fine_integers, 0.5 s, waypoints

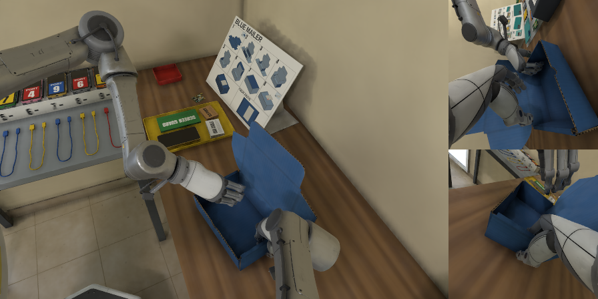R 642 -160 20, 0 0 -100, 3 100 0, 4, tips 17 39 134, 24 59 135, 7 61 135, -11 63 130. L 602 -3 130, 62 24 -75, -40 91 -5, 59, tips 13 -14 134, 25 -88 135, 6 -89 135, -12 -89 131. Base. Camera 372 -407 795, 34 59 -74, 86 -50 -1
64219,-15968,1980,424,31412,-1,424,1674,3927,13359,2405,5885,13507,692,6057,13479,-1104,6325,13036,60154,-318,13010,-5226,23682,1354,5868,1252,-1362,13397,2469,-8836,13533,631,-8864,13514,-1153,-8884,13119,0,0,0

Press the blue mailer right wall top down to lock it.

64230,-15997,1981,438,31409,-20,0,1774,5927,12559,2207,4661,12995,657,5378,13200,-1102,6267,13022,57130,-5981,13346,-9733,25120,966,5882,1199,-1358,13392,2466,-8852,13534,627,-8891,13513,-1149,-8898,13121,2,1,-2
